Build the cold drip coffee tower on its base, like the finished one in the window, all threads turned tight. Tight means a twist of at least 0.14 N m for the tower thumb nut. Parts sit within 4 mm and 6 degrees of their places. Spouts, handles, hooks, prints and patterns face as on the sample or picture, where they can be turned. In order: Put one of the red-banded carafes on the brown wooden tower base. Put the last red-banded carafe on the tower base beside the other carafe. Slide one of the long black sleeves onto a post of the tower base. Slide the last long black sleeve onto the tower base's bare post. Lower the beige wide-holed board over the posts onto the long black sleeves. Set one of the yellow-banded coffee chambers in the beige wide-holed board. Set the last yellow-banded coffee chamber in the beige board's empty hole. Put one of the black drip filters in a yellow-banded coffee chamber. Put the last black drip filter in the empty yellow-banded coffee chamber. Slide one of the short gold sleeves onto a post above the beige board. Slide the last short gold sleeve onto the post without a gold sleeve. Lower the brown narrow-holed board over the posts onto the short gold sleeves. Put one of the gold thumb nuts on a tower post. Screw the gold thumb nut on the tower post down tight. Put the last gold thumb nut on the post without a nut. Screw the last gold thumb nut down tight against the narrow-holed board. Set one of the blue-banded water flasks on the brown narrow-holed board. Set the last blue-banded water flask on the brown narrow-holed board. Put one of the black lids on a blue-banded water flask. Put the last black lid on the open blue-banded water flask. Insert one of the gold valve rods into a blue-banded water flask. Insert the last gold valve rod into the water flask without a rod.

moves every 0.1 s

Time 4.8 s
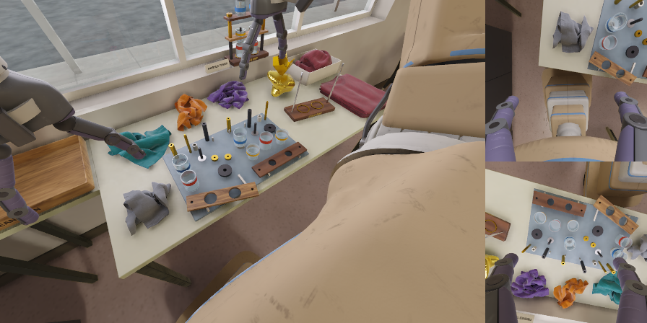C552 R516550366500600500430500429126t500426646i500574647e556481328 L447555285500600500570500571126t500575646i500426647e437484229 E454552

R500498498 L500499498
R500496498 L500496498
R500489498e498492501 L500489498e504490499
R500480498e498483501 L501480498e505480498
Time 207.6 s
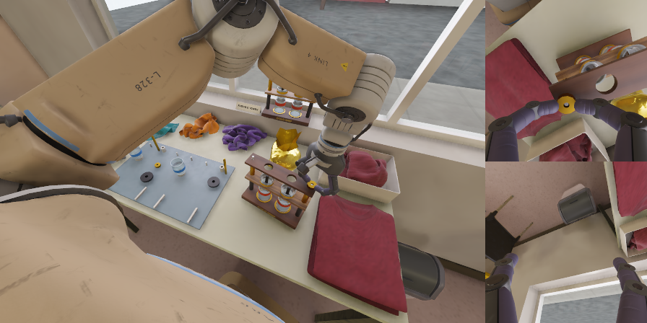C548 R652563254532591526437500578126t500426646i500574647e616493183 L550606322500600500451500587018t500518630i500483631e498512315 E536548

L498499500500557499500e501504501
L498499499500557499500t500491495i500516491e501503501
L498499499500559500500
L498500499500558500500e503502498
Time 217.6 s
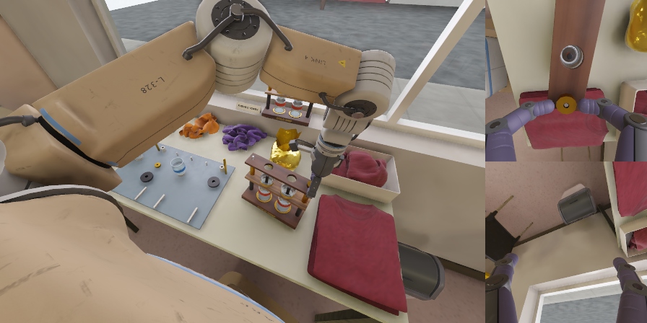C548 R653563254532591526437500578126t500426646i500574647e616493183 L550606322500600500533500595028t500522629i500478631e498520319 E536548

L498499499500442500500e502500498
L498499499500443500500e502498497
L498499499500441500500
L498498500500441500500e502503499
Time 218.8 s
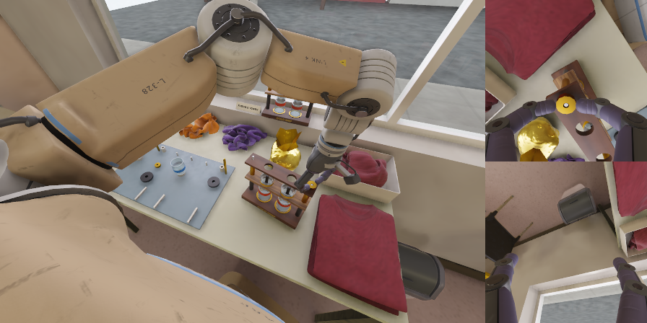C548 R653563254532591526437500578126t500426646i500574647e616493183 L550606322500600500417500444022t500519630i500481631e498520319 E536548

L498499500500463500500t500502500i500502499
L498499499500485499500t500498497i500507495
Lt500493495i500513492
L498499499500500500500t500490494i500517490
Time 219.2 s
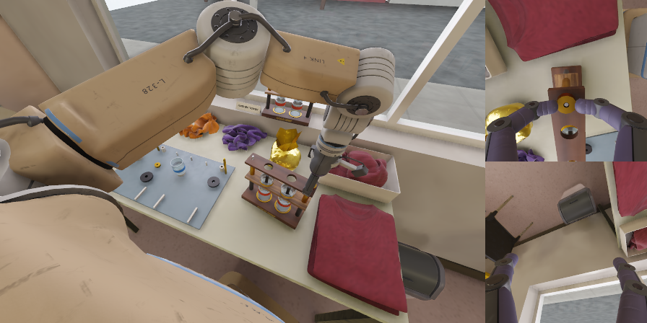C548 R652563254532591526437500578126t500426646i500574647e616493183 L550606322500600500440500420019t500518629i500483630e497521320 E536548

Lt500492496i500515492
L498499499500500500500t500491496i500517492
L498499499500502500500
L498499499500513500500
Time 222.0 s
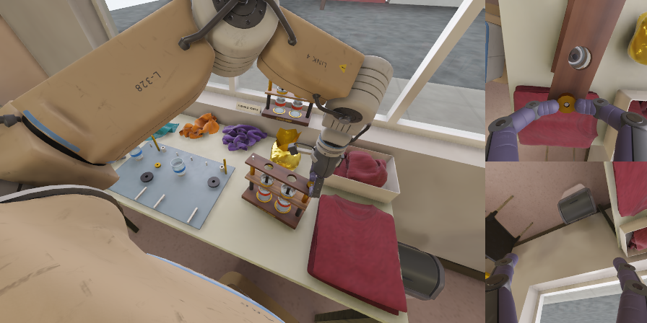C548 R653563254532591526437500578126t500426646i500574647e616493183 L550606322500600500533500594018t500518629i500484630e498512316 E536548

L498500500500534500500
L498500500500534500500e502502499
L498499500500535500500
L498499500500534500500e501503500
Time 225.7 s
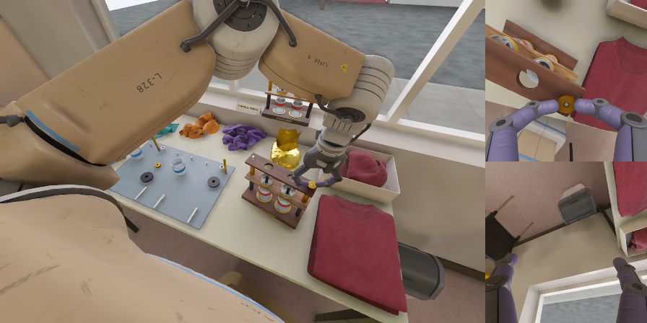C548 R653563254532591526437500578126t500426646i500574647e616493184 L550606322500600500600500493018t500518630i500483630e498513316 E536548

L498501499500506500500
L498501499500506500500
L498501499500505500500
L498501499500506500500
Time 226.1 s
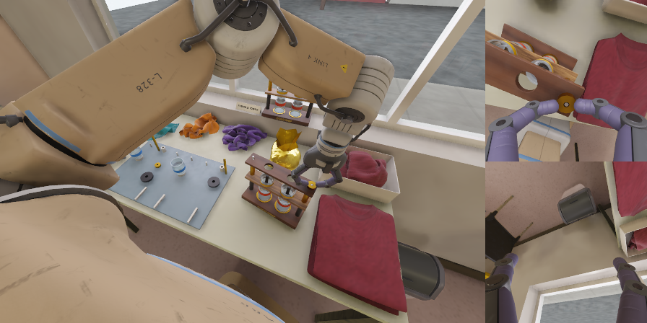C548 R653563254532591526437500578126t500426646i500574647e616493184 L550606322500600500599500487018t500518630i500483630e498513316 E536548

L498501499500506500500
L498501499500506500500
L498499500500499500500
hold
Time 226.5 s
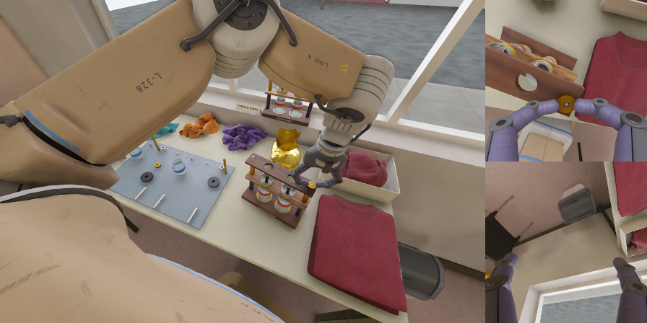C548 R653563254532591526437500578126t500426646i500574647e616493184 L550606322499600500599501486018t500518630i500483631e498513316 E536548

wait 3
Lt500487492i500521487
Lt500495498i500508497
Lt500501500i500499500
Lt500503500i500497500
Lt500506500i500495500
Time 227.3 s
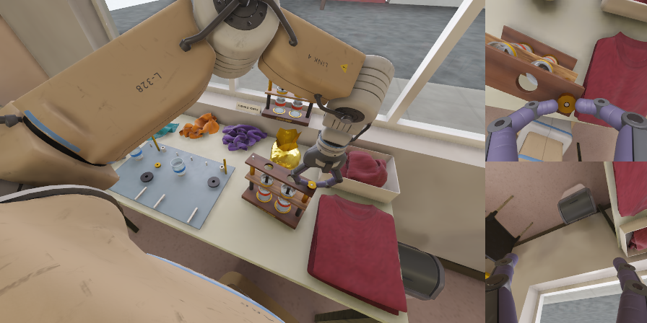C548 R653563254532591526437500578126t500426646i500574647e616493183 L550606322499600500599501486022t500520630i500482631e498513316 E536548

Lt500507501i500493500
L499499499t500504500i500495500
Lt500501500
Lt500499500
Li500501500
L498498499t500499500i500501500
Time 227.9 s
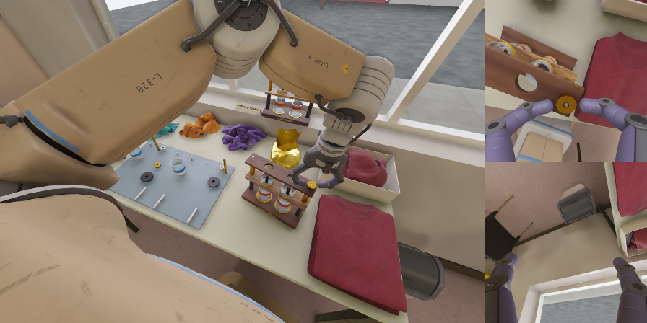C548 R653563254532591526437500578126t500426646i500574647e616493183 L550606322499600500599501486032t500524630i500476631e498513316 E536548

L498495499
L498491500
L498487500
L498485500
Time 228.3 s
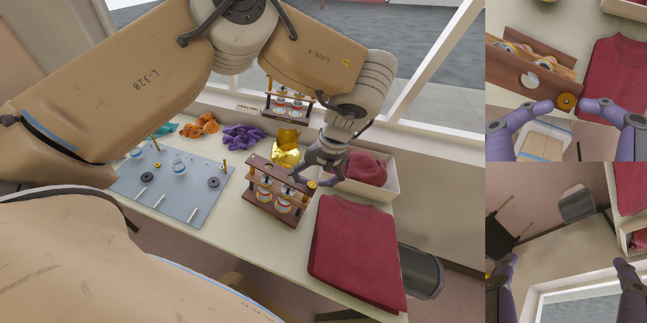C548 R653563254532591526437500578126t500426646i500574647e616493183 L550603322499600500599500486030t500524630i500477631e497511315 E536548

L498486499
L499489499
L499494500
hold
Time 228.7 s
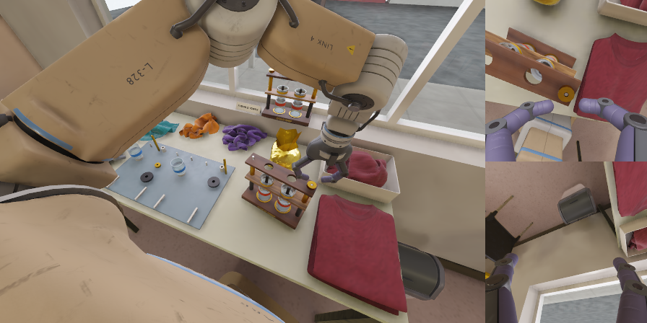C548 R653563254532591526437500578126t500426646i500574647e616493183 L550599322499600500599500486030t500524630i500477631e497509315 E536548

hold
L498499499
B500501500
B498508500
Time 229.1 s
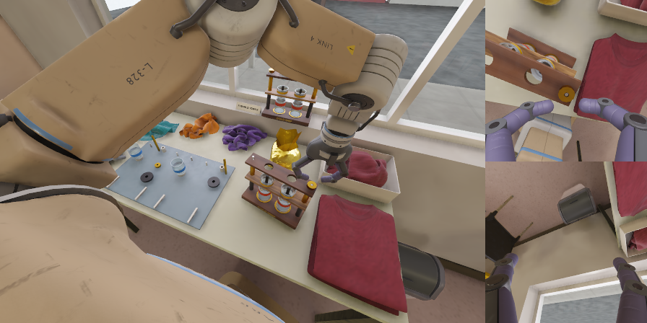C548 R652563254532591526437500578126t500426646i500574647e616493183 L550599322499600500599501486030t500524630i500477631e497509315 E536548

B495522500
B491537500
B488549500
B487555500
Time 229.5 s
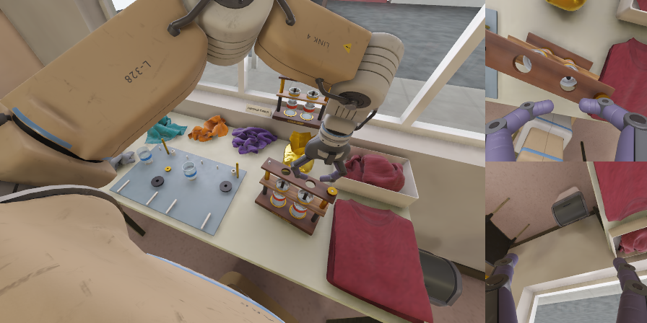C548 R652562254532591526437500578126t500426646i500574647e618493183 L549599323500600500599500486030t500524630i500477631e498508314 E536548

B487554500
B488550500
B490540500
B494526500
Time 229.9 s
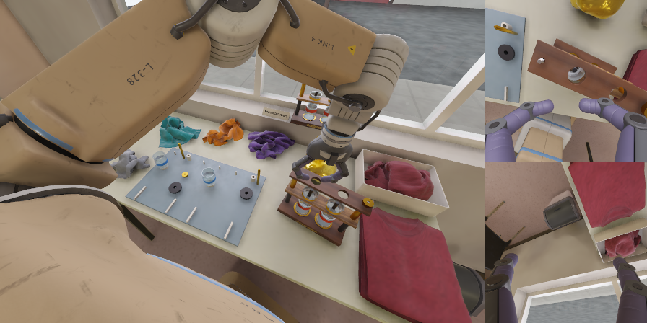C548 R653563254532591526437500578126t500426646i500574647e619493182 L550599322500600500599500486030t500524630i500477631e500509313 E536548

hold
hold
hold
hold
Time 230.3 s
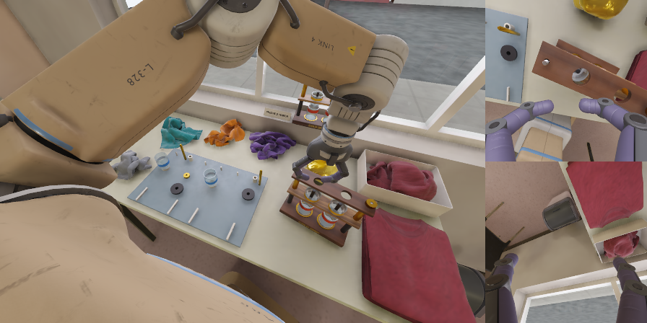C548 R653563254531591526437499578126t500426646i500574647e616493184 L550599322499600500599501486030t500524630i500477631e497509315 E536548

hold
hold
hold
hold
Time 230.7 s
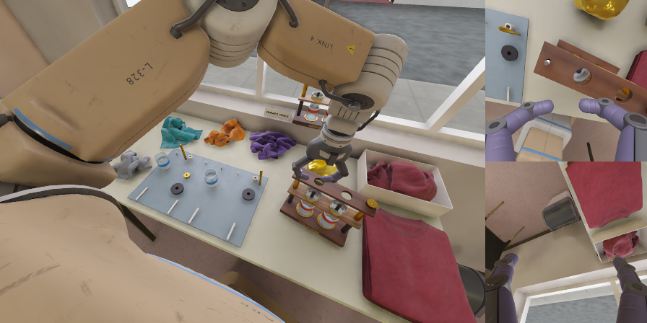C548 R653563254532591526437500578126t500426646i500574647e616493183 L550599322499600500599501486030t500524630i500477631e497509314 E536548

hold
hold
L493499504500499500500t500502500i500497500
L487499509500498500500
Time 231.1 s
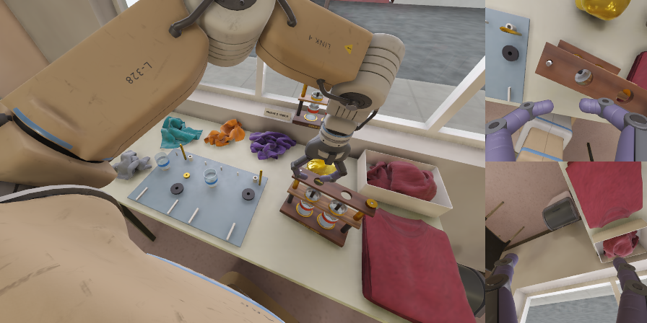C548 R652563254532591526437500578126t500426646i500574647e616493183 L549599323499600500599501487032t500525630i500476631e496509315 E536548

L477499516500495500500t500502500
L468500522500494500500
L460503528500492500500
L454507530500491500500
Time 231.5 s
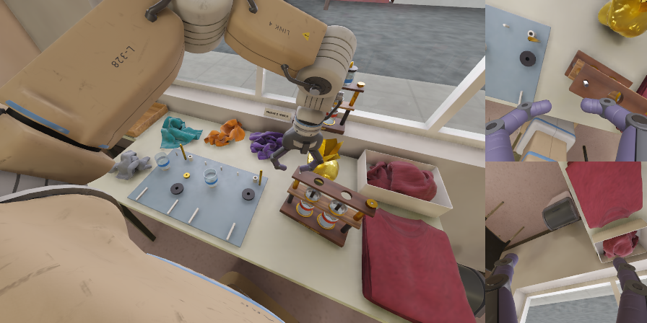C548 R653563254532591526437500578126t500426646i500574647e616493183 L535601333500600500600500496035t500526630i500474631e486507324 E536548

L452511529500491500500
L452515527500491500500e462513527
L452518526500491500500e461519526
L451520525500491500500e460521523
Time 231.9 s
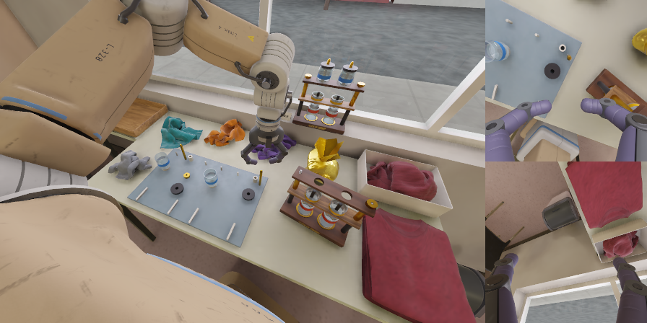C548 R653563254532591526437500578126t500426646i500574647e616493183 L516608345500600499600500510035t500526630i500474631e469511336 E536548

L451519523500491500500e460523519
L451519521500491501500e460522515
L450520520501491501500
L449521519501491500500
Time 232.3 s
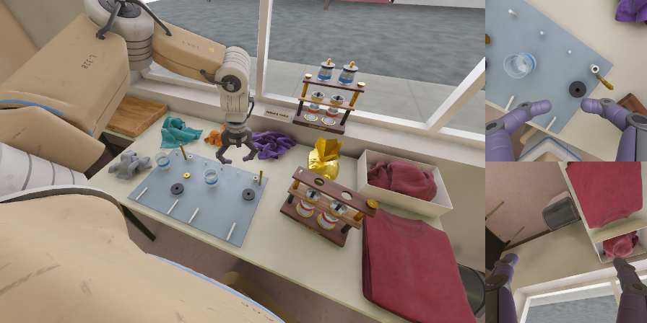C548 R653563254532591526437500578126t500426646i500574647e617493183 L495617354500600500597500523035t500526630i500474631e451520342 E536548

L449520517500491500500e457521505
L447521516500491500500
L448521515501491500500
L449521513501491500500e462520495
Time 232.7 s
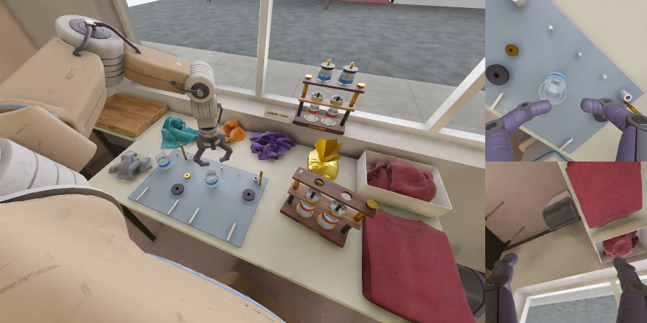C548 R653564254532591526437500578126t500426646i500574647e617493183 L474626361500600500594500535035t500526630i500474631e433528343 E536548

L449524511500490500500
L452527509500491500500
L455529508501492500500e475522493
L459530506501493501500
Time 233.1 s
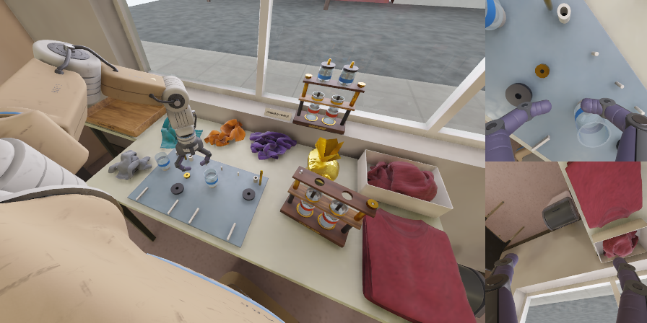C548 R653563254532591526437500578126t500426646i500574647e617493183 L455638365500600500588500547035t500526630i500474631e419536339 E536548

L466527504501494501500
L474522502501495500500
L482515501500496500500
L488509500
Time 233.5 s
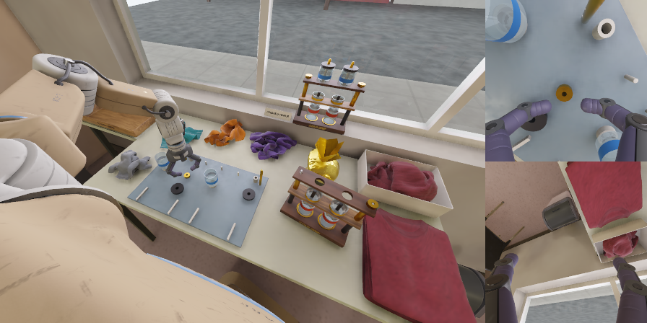C548 R653563254532591526437500578126t500426646i500574647e617493183 L445647367500600499585501552035t500526630i500474631e415541337 E536548

L494504500
hold
hold
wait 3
L502498498
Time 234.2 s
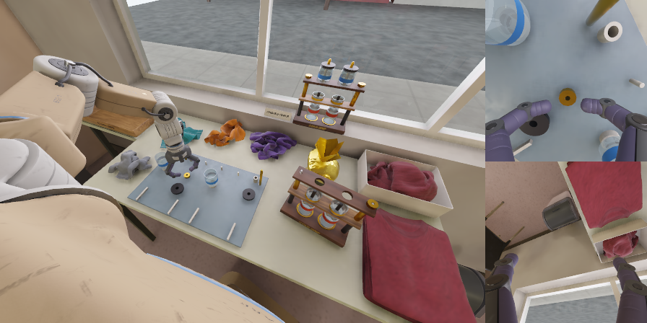C548 R653563254532591526437500578126t500426646i500574647e617493183 L444648367500600500585500553035t500526630i500474631e414542337 E536548

hold
hold
hold
L500502500
L500506500501499499500
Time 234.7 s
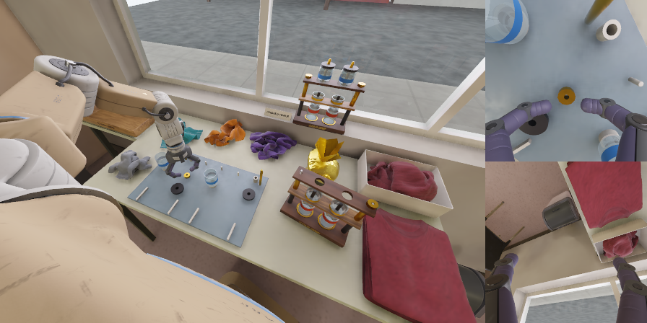C548 R653563254532591526437500578126t500426646i500574647e617493183 L444648367500600500585500552035t500526630i500474631e415542338 E536548

L500510500
L500512499t500494500i500506500
L500510499i500512500
L500507499
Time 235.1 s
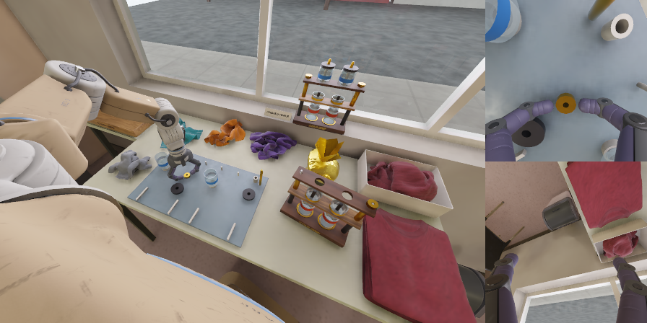C548 R653563254532591526437500578126t500426646i500574647e617493183 L444653367500600500585500553027t500522630i500479631e416545338 E536548

L500503499t500497500i500506500
Lt500503499i500501499
Lt500499498i500505497e501504500
Lt500496497i500510494
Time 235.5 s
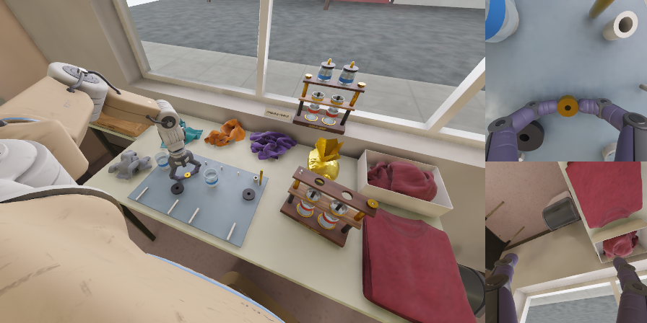C548 R653563254532591526437500578126t500426646i500574647e617493183 L444654367501600500585499553022t500522630i500484630e416546338 E536548

Lt500492497i500512494
Lt500493497
Lt500491497i500512495
L500493500
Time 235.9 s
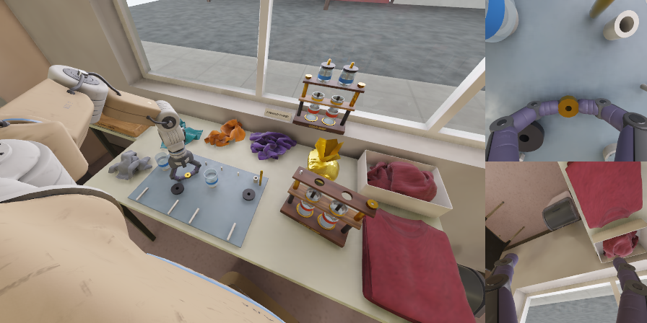C548 R653563254532591526437500578126t500426646i500574647e617493183 L444655367501600500585499553019t500521629i500485629e416546338 E536548

L501487499
L504478499
L509471498500499501500
L517464497500498501500
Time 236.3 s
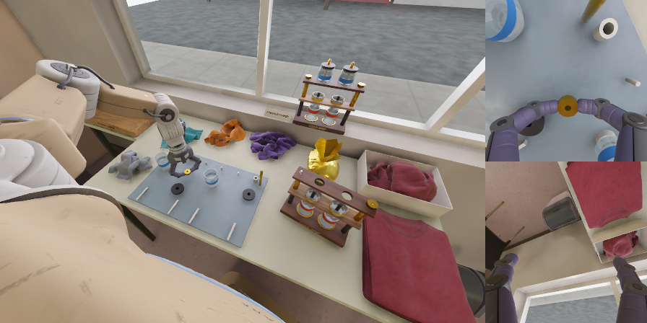C548 R653563254532591526437500578126t500426646i500574647e617493183 L446647367500600501584499554019t500520630i500485630e415543337 E536548

L526460496499497500500
L536461495499496500500
L544464493500495500500
L549468491500494500500
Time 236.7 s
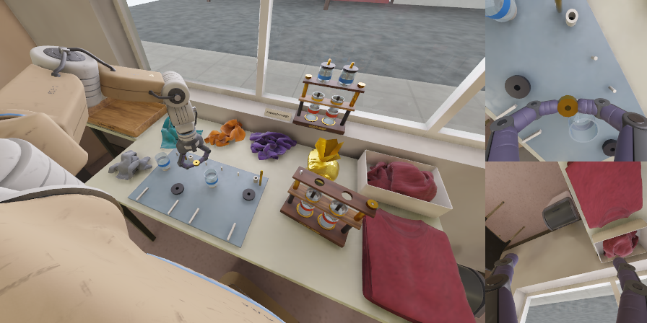C548 R653563254532591526437500578126t500426646i500574647e617493183 L460631365500600501581499558019t500520630i500485630e419537340 E536548

L551472489499494500500
Re500501502 L551477487499494500500e544483510
L553479486500494500500e546480508
L553479484500494500500e549480504
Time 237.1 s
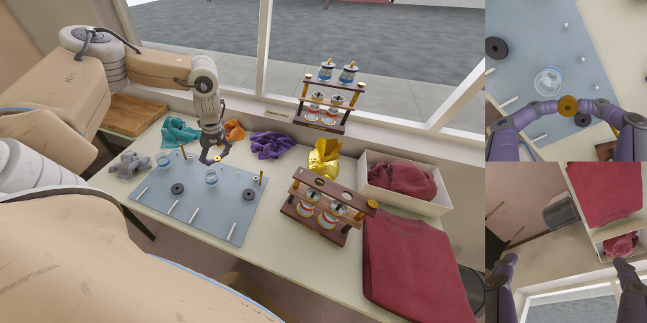C548 R653563254532591526437500578126t500426646i500574647e617493183 L482621360500600501576499565019t500520630i500485630e436530343 E536548

L551479483499494500500e547484501
L552479481500494500500e549482497
L551480480500494500500e549483493
L551480478500494499500e548485490
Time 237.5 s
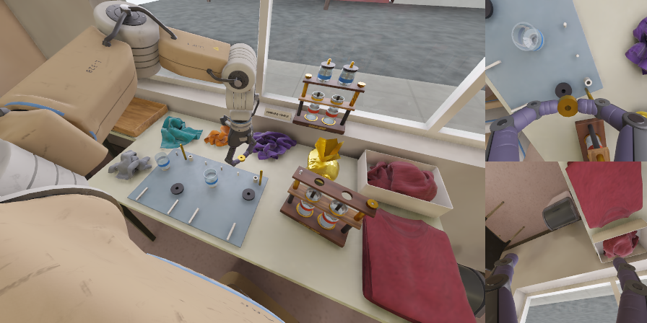C548 R653563254532591526437500578126t500426646i500574647e617493183 L504613353499600500570500572019t500520630i500485630e455523342 E536548

L550480477500494499500e547485486
L548480476500494499500e547488483
L547480475500494500500e546491480
L545482474500494500500e544492477
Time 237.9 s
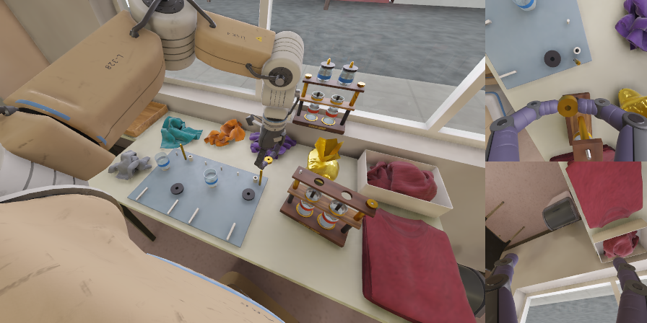C548 R653563254532591526437500578126t500426646i500574647e616493183 L524605343500600500563500578019t500520630i500485630e474517336 E536548

L543484474500494499500e542491474
L535488477500495499500e534493476
L528491480500496499500
L519494486
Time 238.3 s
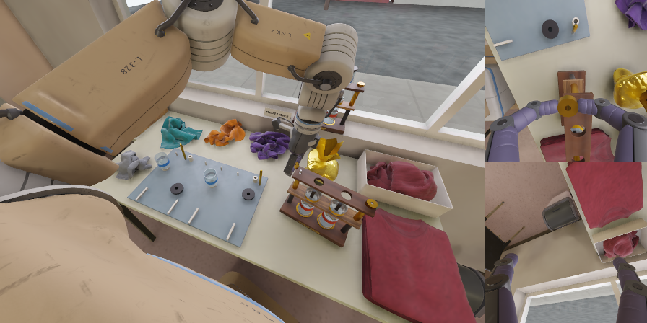C548 R653563254532591526437500578126t500426646i500574647e616493183 L540600333500600501557500582019t500520630i500485630e488514326 E536548

L512496491
L505497495499499500500
hold
L498499499500500499500
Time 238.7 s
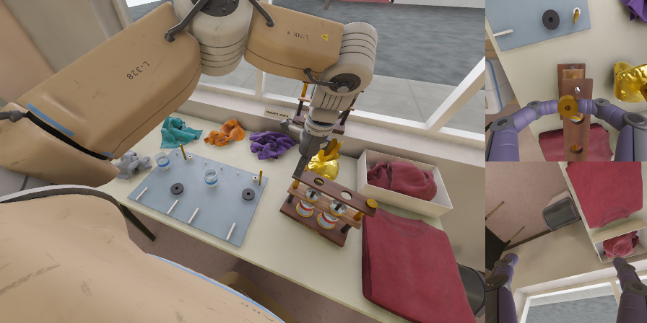C548 R653563254532591526437500578126t500426646i500574647e616493183 L544600331500600500556500583019t500520630i500485630e491514323 E536548

hold
hold
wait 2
L497499500
L496499501
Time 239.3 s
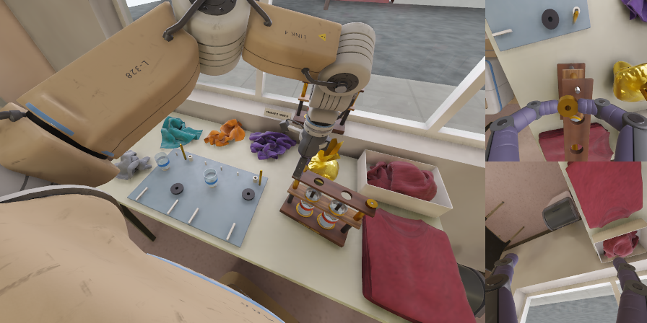C548 R653563254532591526437500578126t500426646i500574647e616493183 L543600331500600500556500583019t500520630i500485630e491514324 E536548

hold
hold
hold
L500502503
L502505507
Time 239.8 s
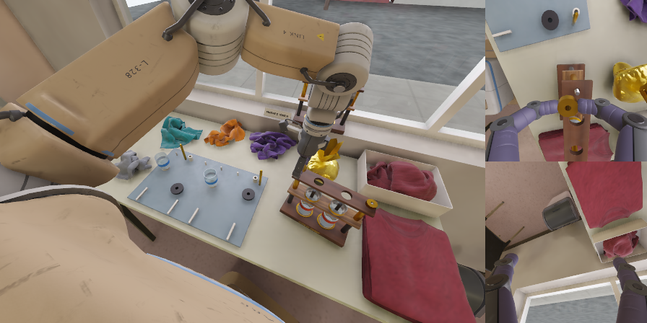C548 R653563254532591526437500578126t500426646i500574647e616493183 L543600332500600500556500583019t500520630i500485630e491515324 E536548

L503508508
L502508507
L501506504
L499504501
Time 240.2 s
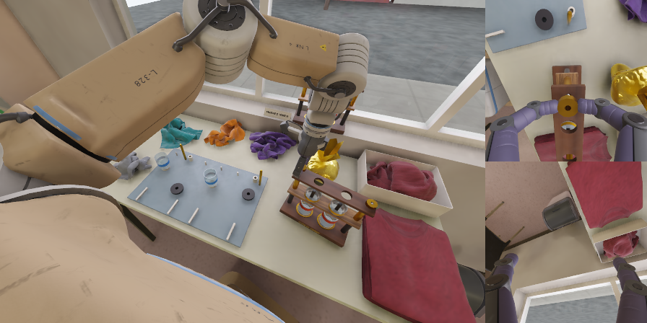C548 R653563254532591526437500578126t500426646i500574647e616493183 L545604335500600500556500583019t500520630i500485630e493518323 E536548

L498503499
L498502499
L498502499
L498503499
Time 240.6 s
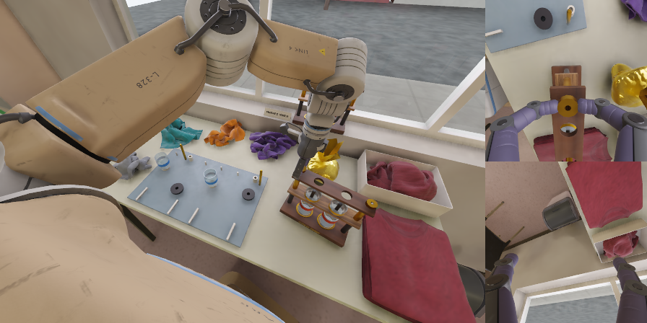C548 R653563254532591526437500578126t500426646i500574647e616493183 L545605335500600500556500583019t500520630i500485630e493519323 E536548

hold
hold
hold
L498500500
L498502500
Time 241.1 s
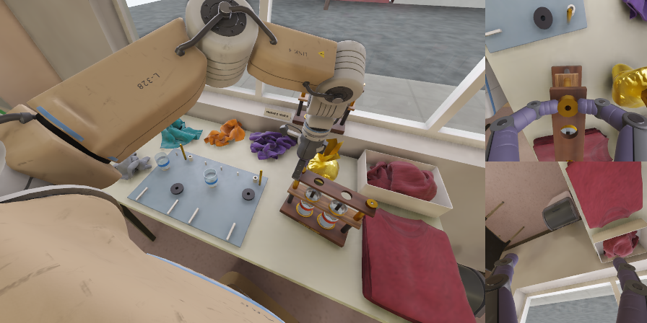C548 R653563254532591526437500578126t500426646i500574647e616493183 L545606335500600500556500583019t500520630i500485630e493519324 E536548

L498502500
hold
hold
L498500500500520501500t500490495i500516492
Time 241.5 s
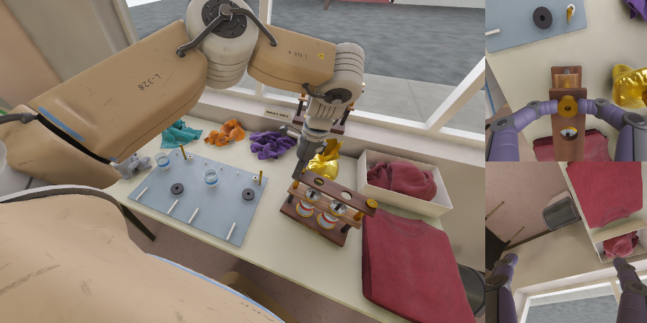C548 R653563254532591526437500578126t500426646i500574647e616493183 L545607335500600500558500581019t500520629i500485630e493520324 E536548

L498500500500541501500
L498499500500550500500t500489494i500518491
L498499501500552499500t500489495
L498499501500552500500
